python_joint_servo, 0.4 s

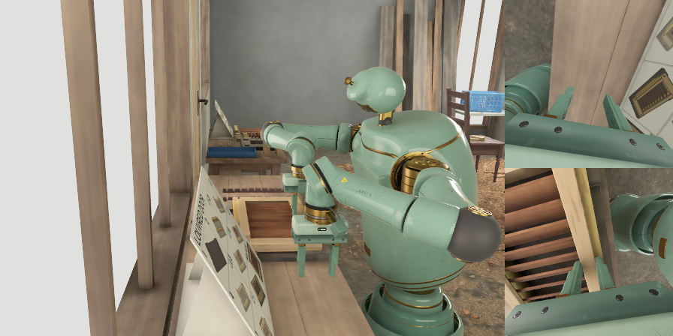R joints 107 22 -86 129 131 -114 54, 367 -48 58, -1 0 -100, -100 -1 1, 25. L joints 106 85 -79 131 138 -121 -2, 399 362 84, 0 0 -100, 100 1 0, 56. Torso joints 171. Base. Camera 598 1220 553, -6 -96 -27, -100 6 2
right.servo_j([1.866, 0.382, -1.499, 2.253, 2.279, -1.991, 0.950])
right.gripper.move(0.025)
left.servo_j([1.845, 1.478, -1.374, 2.285, 2.405, -2.106, -0.028])
left.gripper.move(0.056)
torso.move(0.171)
base.move(0.000, 0.000, 0.000)

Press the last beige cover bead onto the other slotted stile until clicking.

right.servo_j([1.865, 0.382, -1.502, 2.260, 2.267, -1.989, 0.956])
right.gripper.move(0.045)
left.servo_j([1.844, 1.478, -1.375, 2.284, 2.404, -2.105, -0.029])
